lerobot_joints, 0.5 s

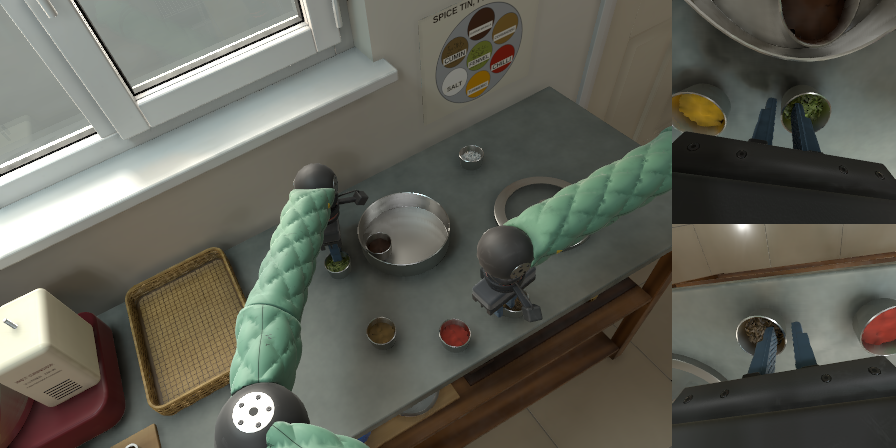R joints 86 21 -96 109 -97 90 -100, 651 73 857, 1 -10 -100, -14 99 -10, 20. L joints 90 36 -100 70 -85 85 -75, 952 304 856, -9 3 -100, -95 31 10, 20. Torso joints 615. Camera 304 422 1744, 63 -13 -77, -42 -89 -19
{"right_j1.pos": 86.1, "right_j2.pos": 21.3, "right_j3.pos": -96.0, "right_j4.pos": 109.3, "right_j5.pos": -97.5, "right_j6.pos": 89.6, "right_j7.pos": -99.5, "right_grip.pos": 19, "left_j1.pos": 90.0, "left_j2.pos": 36.5, "left_j3.pos": -100.4, "left_j4.pos": 70.0, "left_j5.pos": -85.5, "left_j6.pos": 85.2, "left_j7.pos": -75.1, "left_grip.pos": 18, "t1.pos": 614.7}

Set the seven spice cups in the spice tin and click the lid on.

{"right_j1.pos": 86.1, "right_j2.pos": 21.3, "right_j3.pos": -96.0, "right_j4.pos": 109.3, "right_j5.pos": -97.5, "right_j6.pos": 89.6, "right_j7.pos": -99.5, "right_grip.pos": 19, "left_j1.pos": 90.0, "left_j2.pos": 36.2, "left_j3.pos": -100.4, "left_j4.pos": 69.5, "left_j5.pos": -85.2, "left_j6.pos": 85.6, "left_j7.pos": -75.4, "left_grip.pos": 0, "t1.pos": 614.7}
